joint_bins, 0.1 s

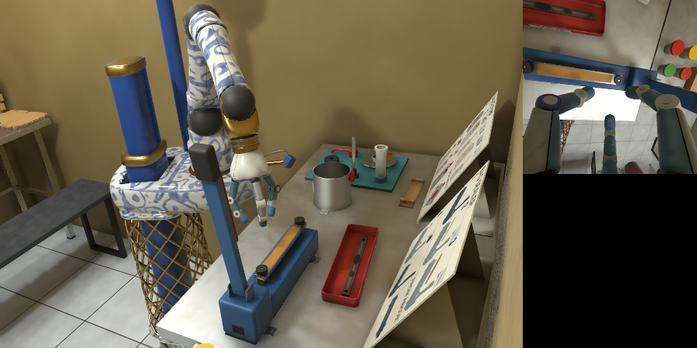R joints 59 21 -4 99 3 46 63, 296 -460 1006, 12 -23 -97, -62 -78 11, 51, tips 0 -34 146, 29 17 146, -29 17 147. Torso joints 512. Base. Camera 476 -1286 1533, -17 88 -45, 98 15 -10

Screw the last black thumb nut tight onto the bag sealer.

126 119 128 137 127 121 130 105 128 127 128 128 128 128 127 128 128 128 128 128 128
